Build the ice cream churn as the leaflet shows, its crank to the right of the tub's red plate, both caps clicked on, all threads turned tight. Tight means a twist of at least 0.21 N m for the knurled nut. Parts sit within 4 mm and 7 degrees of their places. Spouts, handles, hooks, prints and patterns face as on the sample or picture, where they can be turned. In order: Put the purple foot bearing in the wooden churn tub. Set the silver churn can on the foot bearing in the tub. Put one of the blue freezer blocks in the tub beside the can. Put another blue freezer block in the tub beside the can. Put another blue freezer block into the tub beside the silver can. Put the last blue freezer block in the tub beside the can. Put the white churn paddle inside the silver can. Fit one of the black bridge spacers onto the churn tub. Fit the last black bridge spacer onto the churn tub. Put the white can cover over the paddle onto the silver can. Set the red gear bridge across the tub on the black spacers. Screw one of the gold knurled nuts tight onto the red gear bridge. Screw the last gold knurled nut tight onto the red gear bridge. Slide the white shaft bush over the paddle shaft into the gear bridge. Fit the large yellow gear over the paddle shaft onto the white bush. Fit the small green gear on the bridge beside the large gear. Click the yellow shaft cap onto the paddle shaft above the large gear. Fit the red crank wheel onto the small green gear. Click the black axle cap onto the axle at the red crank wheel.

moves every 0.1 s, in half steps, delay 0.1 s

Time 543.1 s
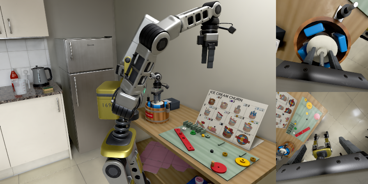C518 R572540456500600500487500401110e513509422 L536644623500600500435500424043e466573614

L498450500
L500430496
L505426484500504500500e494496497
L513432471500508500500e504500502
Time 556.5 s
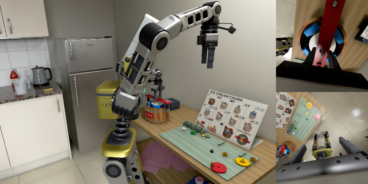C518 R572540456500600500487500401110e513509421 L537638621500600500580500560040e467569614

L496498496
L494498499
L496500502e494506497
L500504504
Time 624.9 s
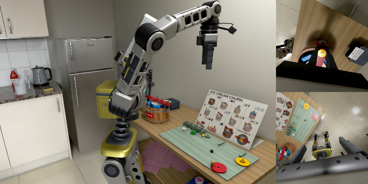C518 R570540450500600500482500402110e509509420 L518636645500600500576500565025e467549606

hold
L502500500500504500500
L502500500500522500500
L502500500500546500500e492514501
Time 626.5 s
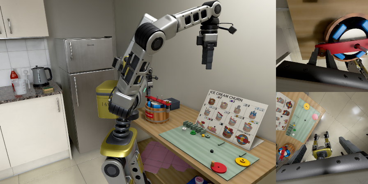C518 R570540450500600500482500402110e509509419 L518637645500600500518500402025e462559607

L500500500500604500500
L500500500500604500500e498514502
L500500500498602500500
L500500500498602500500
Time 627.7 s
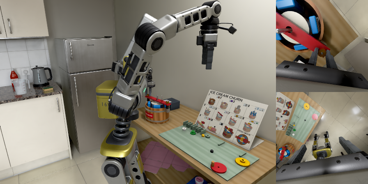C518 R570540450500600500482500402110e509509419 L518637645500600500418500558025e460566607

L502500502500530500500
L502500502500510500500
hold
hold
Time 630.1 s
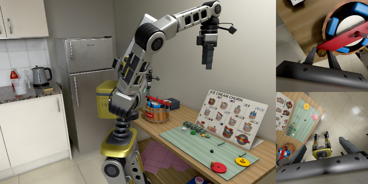C518 R570540450500600500482500402110e509509419 L518637645500600500502500400039e462560607

L502500500500398500500
L500500500500398500500
L500500500500398500500e506488501
L500500500500398500500
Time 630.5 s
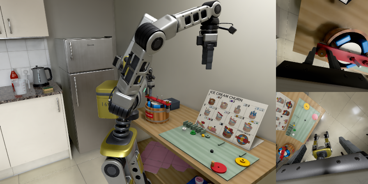C518 R570540450500600500482500402110e509509419 L518637645500600500572500431039e463557607

L500500500500408500500
L500500500500430500500e504490498
L500500500502456500500
hold
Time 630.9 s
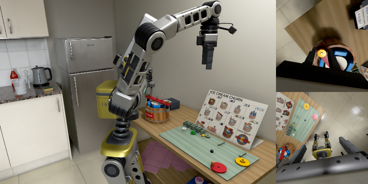C518 R570540450500600500482500402110e509509419 L519637646500600500599500485039e464554607

L500500500500496500500
hold
L500500500500500500494
hold
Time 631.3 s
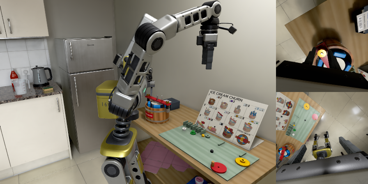C518 R570540450500600500482500402110e509509419 L518637646500600500599500490039e465554607

hold
L500500500500502500494
hold
L500500500500500500494
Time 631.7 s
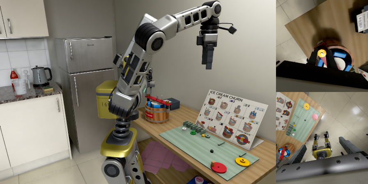C518 R570540450500600500482500402110e509509419 L518637646500600500599500489027e464554607

hold
hold
L500500500500512500500
L500500500500532500494
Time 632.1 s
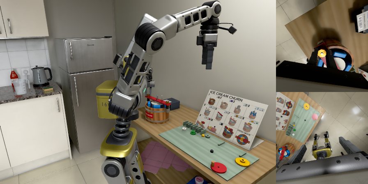C518 R570540450500600500482500402110e509509419 L518637646500600500599500488025e464554607

L500500500498558500500e494514501
L500500500498582500500
L500500500500596500500
L500500500500602500500e494518501
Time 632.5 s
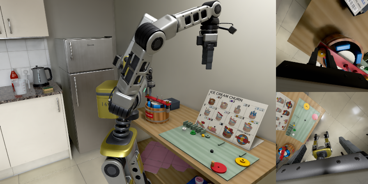C518 R570540450500600500482500402110e509509419 L518637646500600500581500441025e464556607

L500500500500602500500
L500500500500602500500
L500500500500602500500e496516502
L500500500500602500500
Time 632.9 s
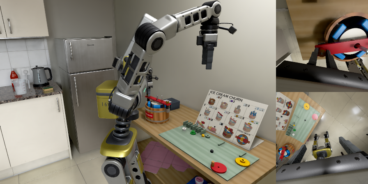C518 R570540450500600500482500402110e509509419 L519637645500600500516500401025e462559607

L500500500498602500500
L500500500498602500500e498514502
L500500502500602500500
L500500502500602500500
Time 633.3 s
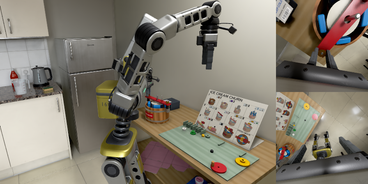C518 R570540450500600500482500402110e509509419 L518637645500600500442500418025e461562607

L500500502500602500500e498516502
L500500502500602500500
L500500502500602500500
L500500502498602500500e500512502
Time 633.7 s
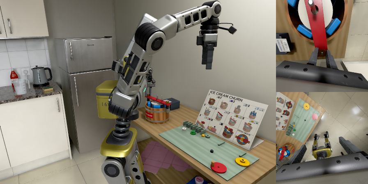C518 R570540450500600500482500402110e509509419 L518637645500600500401500483025e460564607

L500500502498602500500
L502500502500602500500
L502500502500590500500
L502500502500570500500e498508500
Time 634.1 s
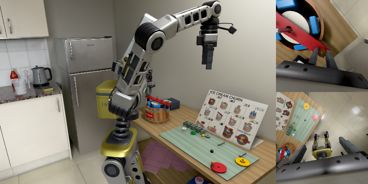C518 R570540450500600500482500402110e509509419 L518637645500600500417500556025e460566607

L502500502500544500500
L502500502500520500500
hold
hold
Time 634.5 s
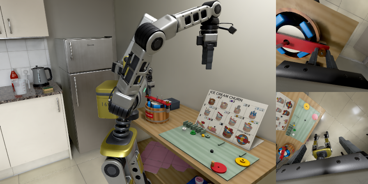C518 R570540450500600500482500402110e509509419 L518637645499600500436500577025e460567607

L502500502500498500514
hold
hold
hold
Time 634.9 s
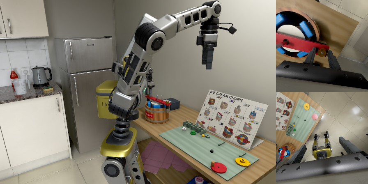C518 R570540450500600500482500402110e509509419 L518637646499600500436500577039e460567607

L500500498500496500500
L500500500500478500500
L500500500500456500500
L500500500500428500500e500500500
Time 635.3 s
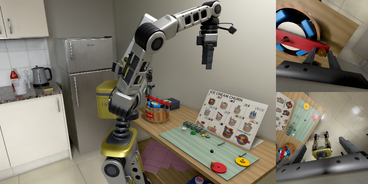C518 R570540450500600500482500402110e509509419 L518637646499600500427500569039e460566607

L500500500502408500500
L500500500502400500500
L500500500500398500500e502492500
L500500500500398500500
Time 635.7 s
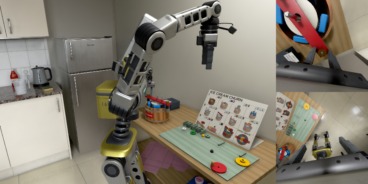C518 R570540450500600500482500402110e509509419 L518637646499600500400499506039e460565607

L500500500500396500500e502494500
L500500498500396500500
L500500500500398500500
L500500500502398500500e504490500
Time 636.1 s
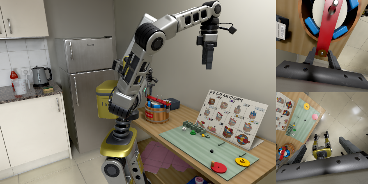C518 R570540450500600500482500402110e509509419 L518637645499600500425499433039e461563607

L500500500502398500500
L500500500500398500500e500490498
L500500500500398500500
L500500500500398500500e502488498
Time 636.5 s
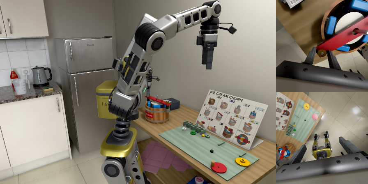C518 R570540450500600500482500402110e509509419 L518637645499600500494500400039e462561607

L500500500500398500500
L500500500502398500500e502488498
L500500500502398500500
L500500500500396500500
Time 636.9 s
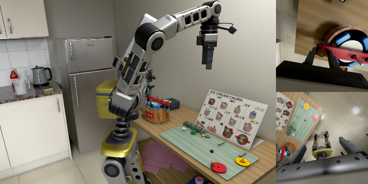C518 R570540450500600500482500402110e509509419 L519637645500600500566500425039e463558607

L500500500500400500500e508488501
L500500500500420500500
L500500498500442500500
L500500500500470500500
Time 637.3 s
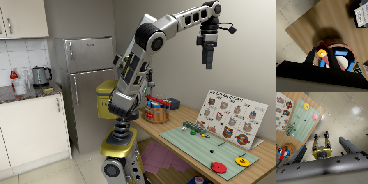C518 R570540450500600500482500402110e509509419 L518637645500600500598500482039e464555607

L500500500500492500500
hold
L500500500500500500494
hold
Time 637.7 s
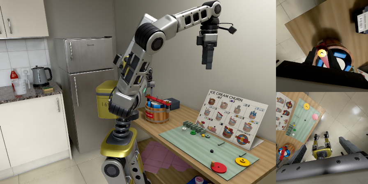C518 R570540450500600500482500402110e509509419 L518637645500600500600500491039e465554607

hold
L500500500500500500494
hold
L500500500500500500494
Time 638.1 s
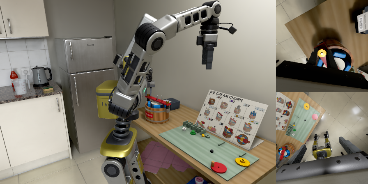C518 R570540450500600500482500402110e509509419 L518637645500600500600500491027e465554607

hold
hold
L500500500500504500500
L500500500500522500494
L500500500500546500500e496512502
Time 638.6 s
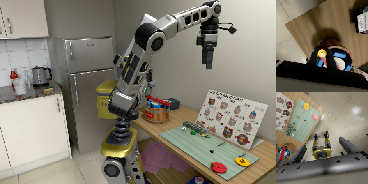C518 R570540450500600500482500402110e509509419 L518637645500600500599500490025e465554607

L500500500500576500500
L500500500500598500500
L500500500500604500500e492520501
L500500500500606500500
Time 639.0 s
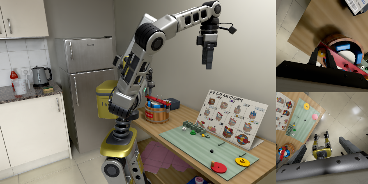C518 R570540450500600500482500402110e509509419 L518637645499600500574500433025e463558607

L500500500498606500500
L500500500498608500500e492516499
L500500500500608500500
L500500500498606500500
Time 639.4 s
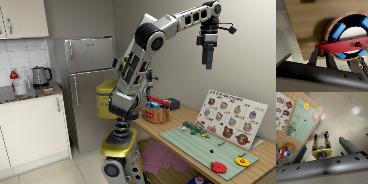C518 R570540450500600500482500402110e509509419 L518637645499600500512500401025e462560607

L500500500498606500500e494514499
L500500500500608500500
L500500500498608500500
L500500500498606500500e496514500
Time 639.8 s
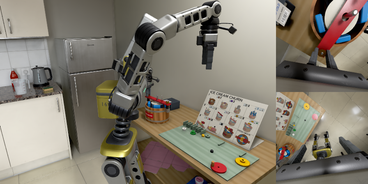C518 R570540450500600500482500402110e509509419 L518637645499600500435500424025e461563607

L500500500500606500500
L500500500500608500500
L500500500498608500500e496510500
L500500500498602500500
